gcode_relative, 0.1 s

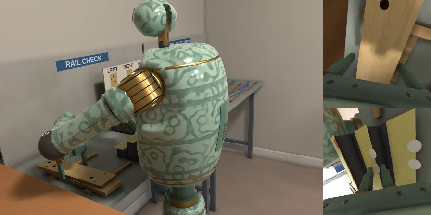R 302 -249 111, -71 19 -67, 65 -17 -74, 20. L 454 61 47, 0 0 -100, -22 -97 0, 110. Base. Camera -261 952 623, 31 -90 -29, -95 -31 -6

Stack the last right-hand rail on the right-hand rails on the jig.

T1 G91 G1 X-0.1 Y0.4 Z2.8
